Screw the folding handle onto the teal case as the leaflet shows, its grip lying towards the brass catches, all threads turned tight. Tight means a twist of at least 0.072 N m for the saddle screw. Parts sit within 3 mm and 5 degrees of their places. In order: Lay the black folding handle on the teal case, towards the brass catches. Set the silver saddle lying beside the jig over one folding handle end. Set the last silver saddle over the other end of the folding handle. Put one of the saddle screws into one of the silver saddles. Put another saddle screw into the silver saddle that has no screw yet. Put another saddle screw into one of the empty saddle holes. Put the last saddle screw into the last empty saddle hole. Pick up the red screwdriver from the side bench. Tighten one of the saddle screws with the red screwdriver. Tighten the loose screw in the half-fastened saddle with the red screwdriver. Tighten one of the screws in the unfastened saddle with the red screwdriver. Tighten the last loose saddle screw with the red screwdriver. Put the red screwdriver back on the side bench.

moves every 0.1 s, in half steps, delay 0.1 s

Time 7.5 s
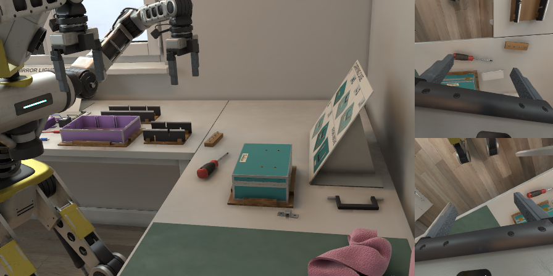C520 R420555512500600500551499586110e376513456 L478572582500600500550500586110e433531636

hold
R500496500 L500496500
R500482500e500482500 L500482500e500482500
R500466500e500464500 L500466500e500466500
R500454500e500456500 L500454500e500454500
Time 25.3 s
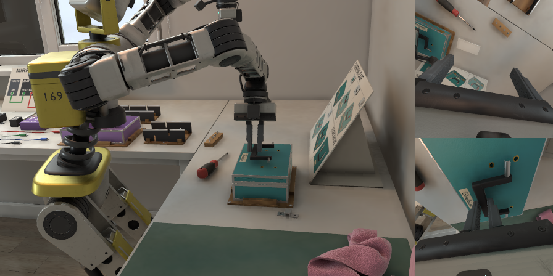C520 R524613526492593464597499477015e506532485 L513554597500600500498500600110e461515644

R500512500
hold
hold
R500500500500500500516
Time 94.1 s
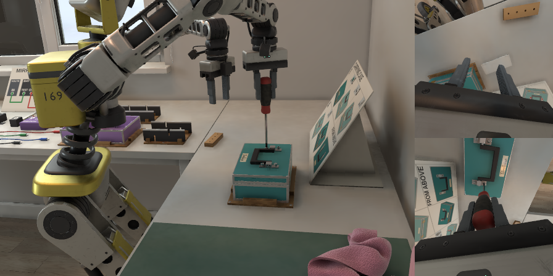C520 R534579539500600499401500489029e495506482 L503589579500600500569500572052e472534644

R500492502500404500500
R500492502500386502500
R500496500500384502500
R500498500502382500500
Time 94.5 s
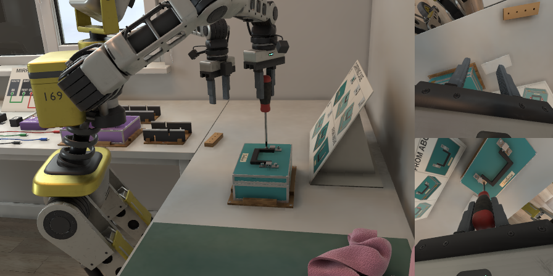C520 R534577540500600499429500429029e497508480 L504589579500600500569500572052e472534644

R500498500502382500500
R500500500500382500500
R500502500500382500500e508516492
R500500500500382500500
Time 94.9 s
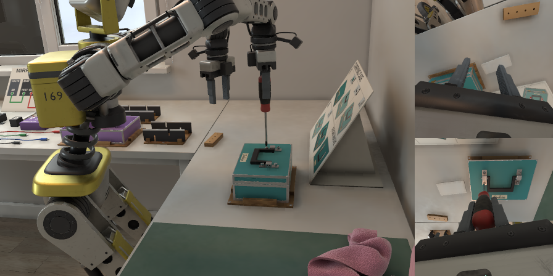C520 R534577540501600500510500400029e500513476 L504589579500600500569500572052e472534644

R500498500500382500500
R500500500500382500500
R498500500500382500500
R498500500500382500500
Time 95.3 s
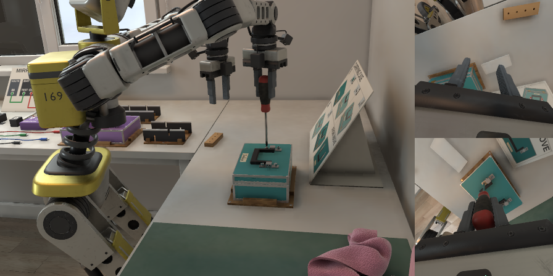C520 R534577540501600501583500444029e502517475 L504589579500600500569500572052e472534644

R500500498500384500500
R500500500500384500500
R500500500500382500500e506514500
R500500500500382500500
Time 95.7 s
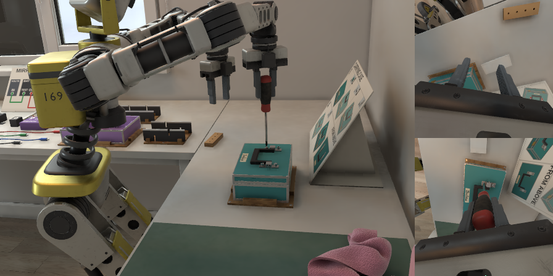C520 R534577540500600501596500528029e504522473 L504589579500600500569500572052e472534644

R500500500500382500500
R500500500500382500500
R500500500498382500500
R500502500498382500500e502508504
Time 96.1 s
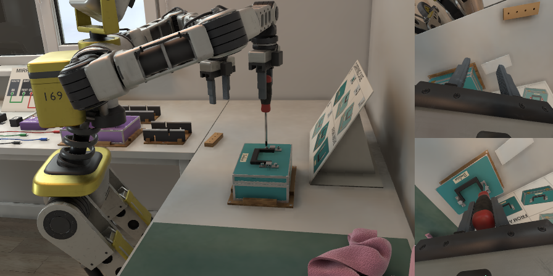C520 R534577539499600501550499587029e505525473 L504589579500600500569500572052e472534644

R500506500500390500500
R500508500500430500500
R500510500500482500500
R500508502500546500500
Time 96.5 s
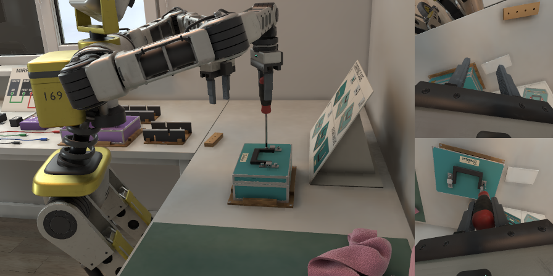C520 R534579539499600500478500598029e506527474 L504589579500600500569500572052e472534644

R500506502502594500500
R500506500502614500500
R500506500502618500500
R500506502502620500500e496486498
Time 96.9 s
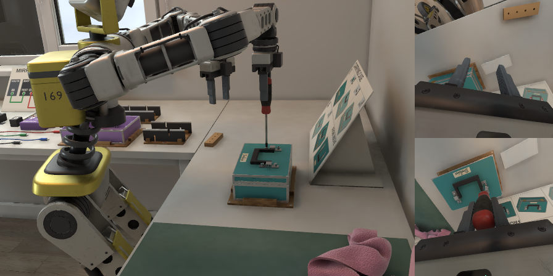C520 R534579539500600500542500591029e506526473 L503589579500600500569500572052e472534644

R500506502502622500500
R500506502502620500500
R500506502502620500500
R500506502502620500500e494482502
